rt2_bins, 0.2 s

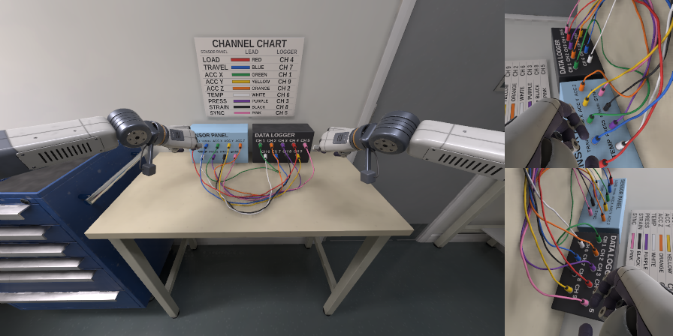R 650 -268 153, 67 -32 -66, 44 90 1, 11, tips 18 28 106, 17 66 108, 6 43 74, -10 40 66, -21 40 59. L 685 236 148, 71 24 -67, -33 95 0, 12, tips 18 -28 106, 18 -66 108, 6 -44 74, -10 -40 65, -22 -40 59. Base. Head 0 34. Camera 139 0 432, 83 0 -55, 0 -100 0

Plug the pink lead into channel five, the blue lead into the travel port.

0 128 128 128 128 128 128 224 128 128 128 128 128 128 128 128 128 128 128 128 128 128 128 109 149 130 127 128 144 223 128 128 128 128 128 128 128 128 128 128 128 128 128 128 128 128 128 128 128 128
